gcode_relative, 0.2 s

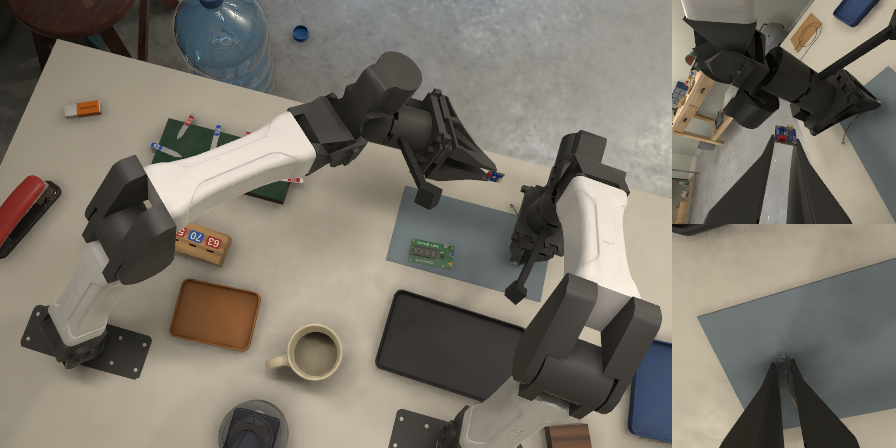R 373 -332 18, -2 -1 -100, 8 100 -1, 13. L 424 -213 211, 17 -91 -37, -46 26 -85, 17. Camera 115 -81 943, 24 5 -97, 27 -96 1

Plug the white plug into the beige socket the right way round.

T1 G91 G1 X2.0 Y-0.2 Z-0.1 A0.0 B-0.4 C0.0 S13.0
T2 G91 G1 X0.0 Y0.0 Z0.0 A0.0 B0.0 C0.0 S6.8
